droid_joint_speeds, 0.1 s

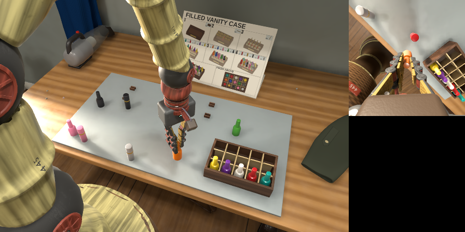R joints 2 4 44 110 1 21 -59, 439 -12 162, 1 0 -100, 83 -56 1, 14. Torso joints 316. Base. Camera -22 -247 820, 61 32 -72, 45 -89 -1

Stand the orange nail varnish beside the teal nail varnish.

[0.26, 0.01, -0.11, -0.09, -0.05, 0.20, 0.38, 1.00, 0.000, 0.000, 0.000, 0.00]
